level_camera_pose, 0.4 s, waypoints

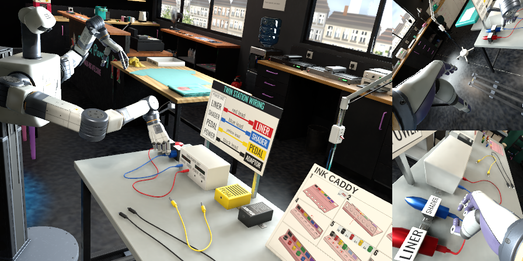R -67 682 1499, 16 96 21, 46 12 -88, 11, tips 16 28 107, 18 64 108, 7 44 65, -10 42 57, -22 41 52. L -383 404 1901, 0 100 0, -100 0 6, 96, tips 15 12 123, 21 -106 124, 4 -106 125, -13 -107 122, -28 -104 102. Base. Camera 726, 4 35 94, 99 -11 0
R483671625516596521546512412011t500500500i500500500m500500500r500500500l500500500 L404601725500600500400500506096t500500500i500500500m500500500r500500500l500500500 B500500500

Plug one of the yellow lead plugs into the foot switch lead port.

R477668585511597524573508432012t501501499i499502500m500500509r500499506l501499506
